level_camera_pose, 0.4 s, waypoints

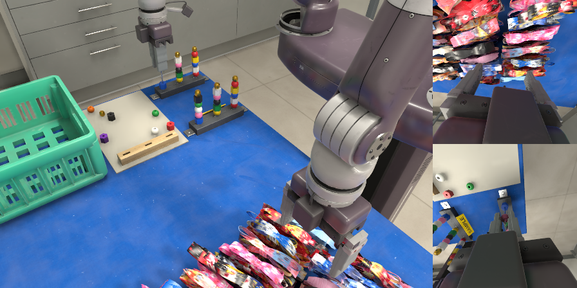R -153 468 821, 1 100 0, -56 1 83, 17. L 147 459 279, 0 100 0, -56 0 83, 94. Base. Camera 566, 0 68 73, 100 0 0
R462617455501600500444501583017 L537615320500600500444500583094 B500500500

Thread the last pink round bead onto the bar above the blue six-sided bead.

R462627455500600500444500583000
